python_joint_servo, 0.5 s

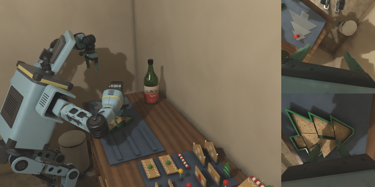R joints 84 84 -35 125 -84 106 -30, 379 -415 56, 0 -1 -100, 94 -35 0, 53. L joints 157 13 -90 82 -58 101 -107, 467 20 245, 0 0 -100, 0 100 0, 110. Torso joints 319. Base. Camera -364 -1526 855, 57 69 -43, 76 -65 -3
right.servo_j([1.469, 1.470, -0.614, 2.185, -1.464, 1.842, -0.520])
right.gripper.move(0.053)
left.servo_j([2.739, 0.224, -1.574, 1.434, -1.007, 1.766, -1.874])
left.gripper.move(0.110)
torso.move(0.319)
base.move(0.000, 0.000, 0.000)

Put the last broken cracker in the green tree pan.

right.servo_j([1.459, 1.474, -0.618, 2.186, -1.467, 1.827, -0.525])
right.gripper.move(0.052)
